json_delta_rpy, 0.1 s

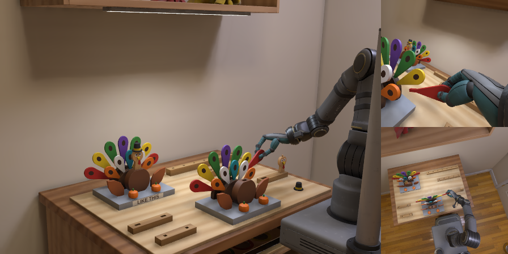R 440 -37 1012, 21 50 -84, 94 13 32, 0, tips 15 39 102, 19 54 108, 4 49 106. Base. Camera -518 1116 1464, 74 -64 -23, -65 -76 2

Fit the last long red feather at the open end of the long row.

{"arm": {"position": {"x": -0.9, "y": 3.7, "z": -2.5}, "rotation": {"roll": 0.2, "pitch": -0.1, "yaw": 0.0}}}
